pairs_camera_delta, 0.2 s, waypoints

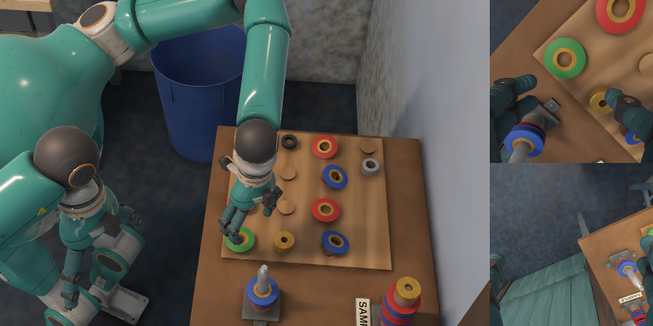R -204 136 888, -1 61 79, 47 -70 54, 126, tips 0 -75 146, 12 74 147, -12 74 147. L 12 112 1165, -2 62 78, 75 -51 43, 66, tips 0 42 146, 12 -41 147, -12 -41 147. Base. Camera 1089, 1 -61 -79

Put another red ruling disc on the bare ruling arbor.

R: position x=+0 y=+0 z=+0 rotation rx=-0.1 ry=+0.0 rz=+0.0 | L: position x=-10 y=-32 z=+39 rotation rx=+0.3 ry=-0.2 rz=+0.2 grip=+1 thumb thumb_x=+0 thumb_y=+0 thumb_z=+0 index index_x=+0 index_y=-1 index_z=+0 middle middle_x=+0 middle_y=+0 middle_z=+0 | base forward=+0 left=+0 turn_left=+0.0
